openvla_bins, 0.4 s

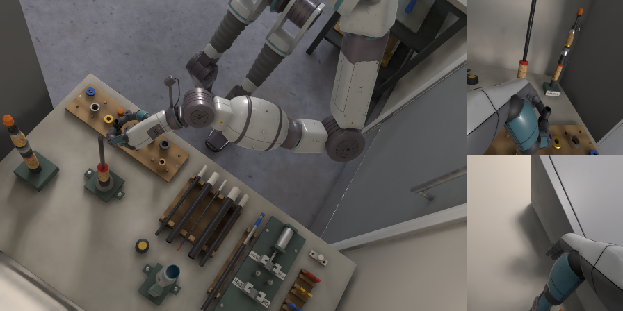R -263 -399 592, 9 99 14, -82 16 -56, 119, tips 21 -14 152, 30 130 154, 6 130 155. L -332 -79 1197, -81 -14 57, 44 -78 44, 6, tips 24 -37 134, 27 -74 136, 9 -54 80. Camera 1957, 25 -33 -91

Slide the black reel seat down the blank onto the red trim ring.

128 128 128 128 128 128 255 128 128 128 128 128 128 128 128 128 142 122 67 132 122 113 0 128 128 128 128 128 128 128 127 127
